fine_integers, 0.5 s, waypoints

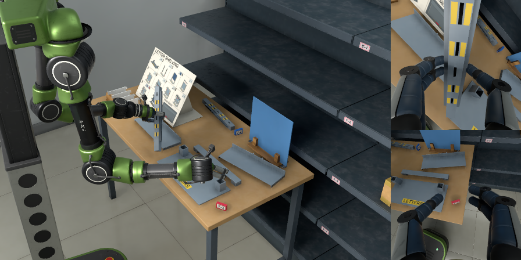R 550 -250 260, 69 32 -65, 42 -91 0, 46, tips 0 -32 145, 12 31 146, -12 31 146. L 513 323 165, 63 39 -67, 71 -63 31, 34, tips 0 25 144, 12 -26 146, -12 -26 146. Base. Camera -86 -1514 1421, 33 75 -57, 92 -40 0
55027,-25015,25997,-26327,-5836,-12197,4612,0,-3228,14513,1151,3094,14647,-1151,3094,14647,51278,32269,16471,-24876,-13339,-12618,3387,0,2510,14406,1151,-2590,14632,-1152,-2585,14634,0,0,0

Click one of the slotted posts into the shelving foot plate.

55007,-25017,26006,-26326,-5835,-12195,4660,0,-3256,14517,1151,3100,14649,-1151,3100,14649,55795,23497,23081,-23250,-5833,-18518,1908,0,-136,13356,1151,-190,13732,-1152,-184,13733,0,0,0
